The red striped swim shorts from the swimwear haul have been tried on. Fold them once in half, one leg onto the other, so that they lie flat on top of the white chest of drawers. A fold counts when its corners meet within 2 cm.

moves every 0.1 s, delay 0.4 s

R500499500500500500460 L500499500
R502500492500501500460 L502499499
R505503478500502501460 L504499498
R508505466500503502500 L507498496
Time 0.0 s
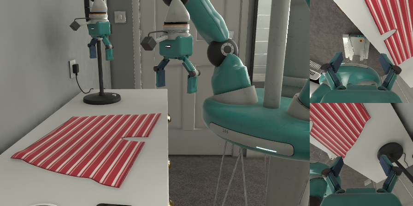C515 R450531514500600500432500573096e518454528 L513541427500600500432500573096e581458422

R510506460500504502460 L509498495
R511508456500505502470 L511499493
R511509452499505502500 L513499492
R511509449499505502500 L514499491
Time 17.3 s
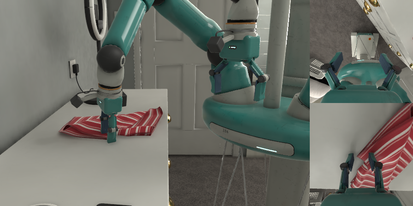C515 R465578450488597521451476584042e499475485 L546540407500600500432500573096e609449411

R498497504500500501492
R498496504500500500495
hold
R499497501
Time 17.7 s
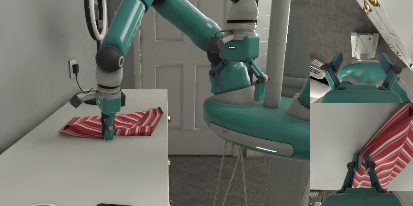C515 R464579452488597521451476584016e499475486 L546541407500600500432500573096e609449411

hold
hold
hold
R497493505
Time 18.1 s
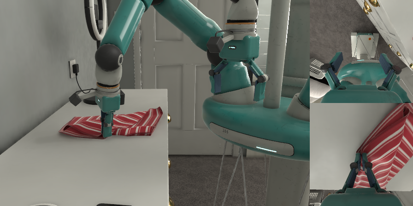C515 R463578453488597521451476584004e499474487 L546541407500600500432500573096e609449411

R493486510
R491481514499499499500
R489479516498499498500
R486475519497498498500
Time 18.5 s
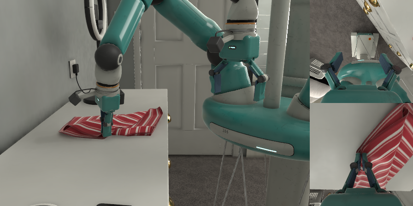C515 R462578453488597521451476584004e499474487 L546541407500600500432500573096e609449411

R485472521496498498500
R484470523496498497500
R483469523496497497500
R482470523496497497500
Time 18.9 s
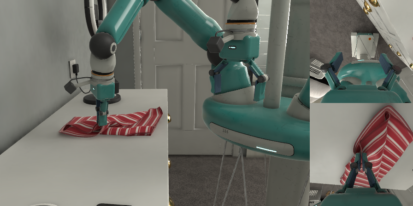C515 R458570459489598519450479584004e500470493 L546541407500600500432500573096e609449411

R482473524496498497500
R481486526496498497500
R479500528496497498500
R480515526496497498500
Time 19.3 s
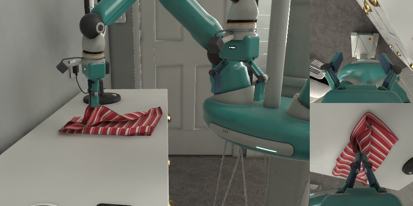C515 R451557469493599512445486583004e502465503 L546541407500600500432500573096e609449411

R483523521496498498500
R487523517497498498500
R489519515497498498500
R491516513
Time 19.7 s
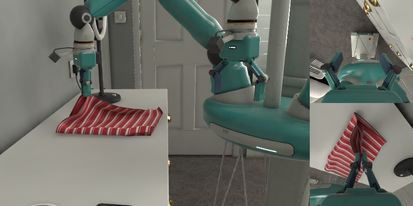C515 R442554480496600505442493581004e501465510 L546540407500600500432500573096e609449411

R493512510
R496506505
R499501502
hold
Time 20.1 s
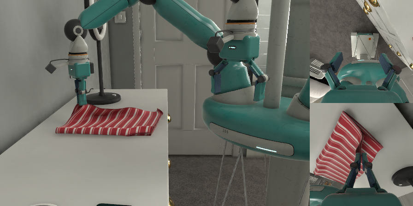C515 R436563488500600500439500580003e496472513 L546540407500600500432500573096e609449411

hold
hold
R495506508
R490514517499500500500
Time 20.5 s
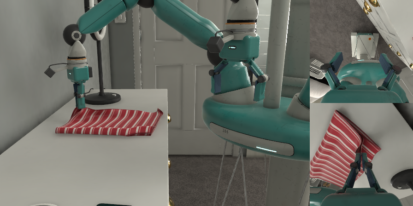C515 R435566489500600500439500580003e494474514 L546540407500600500432500573096e609449411

R488517521
R489515519
R491513516
R492510513500500500521
R495505508
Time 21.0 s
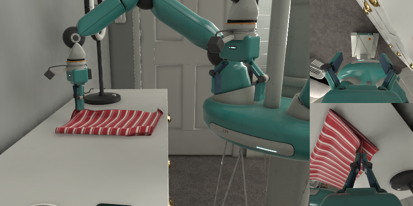C515 R433569493500600500439500580003e492477515 L546541406500600500432500573096e609449411

R497500504
R497499505
R496499507
R493499510
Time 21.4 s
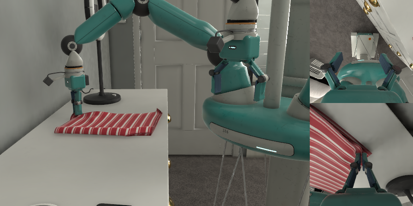C515 R428576500500600499439501580003e489482517 L546540407500600500432500573096e609449411

R492499511
R492500511
R493499510
R496490506
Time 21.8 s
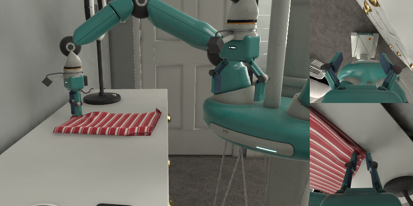C515 R427576502500600499439501580025e488483518 L546540407500600500432500573096e609449411

R500480501500500500516
R505474495
R508475491
R506484493
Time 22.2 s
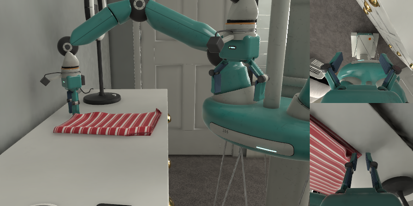C515 R423576507500600499439501580025e486486519 L546541407500600500432500573096e609449411

hold
R500499500500500500500
hold
hold
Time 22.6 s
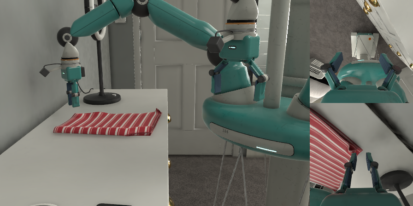C515 R425567505500600499439501580031e489481519 L546540407500600500432500573096e609449411

hold
R502502498500505500495
R503505497500510500500
R503508495500513500500
R503509495500515500500
